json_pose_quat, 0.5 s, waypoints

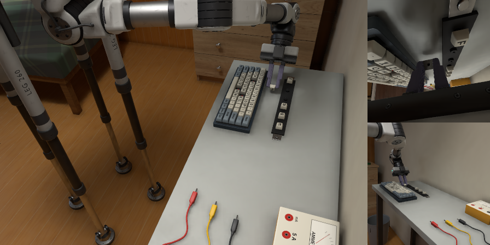R 587 432 30, 27 -60 -75, 90 43 -2, 17. Base. Camera 1001 -299 662, -56 46 -69, 70 71 -9
{"arm": {"position": [0.587, 0.432, 0.030], "rotation": [0.294, 0.497, 0.793, -0.194], "gripper": 0.017}, "base": [0.000, 0.000, 0.000]}

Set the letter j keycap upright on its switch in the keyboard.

{"arm": {"position": [0.590, 0.432, 0.024], "rotation": [0.297, 0.500, 0.790, -0.194], "gripper": 0.010}}
